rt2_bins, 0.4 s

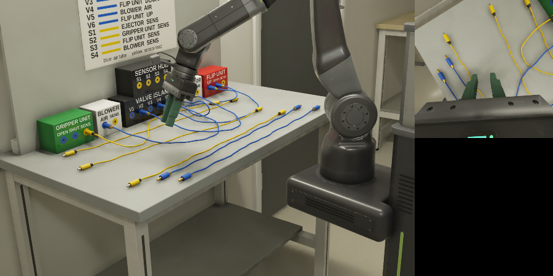R 411 325 113, 13 37 -92, 95 -32 1, 26. Base. Camera -733 1213 589, 70 -63 -35, -68 -73 -4

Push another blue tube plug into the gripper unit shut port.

0 77 165 125 130 127 188 196 128 128 128
